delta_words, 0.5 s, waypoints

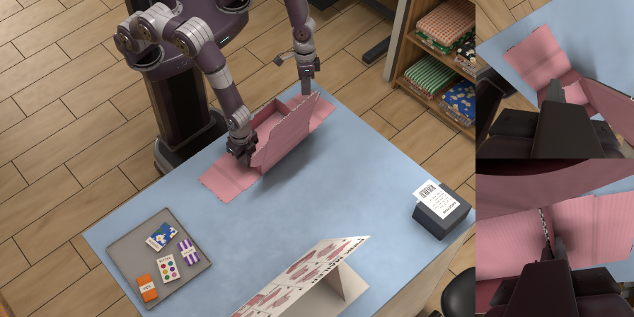R -84 1568 1032, 5 100 -5, -72 0 -70, 6. L 123 1466 1231, 4 96 -28, 3 -28 -96, 0. Base. Camera 1584, -6 83 55, 100 7 0

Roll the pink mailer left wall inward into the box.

R right 1 up 9 close 6 L right 35 up 2 away 38 tipnear 10 cw 37 tipright 12 open 1 B500500500
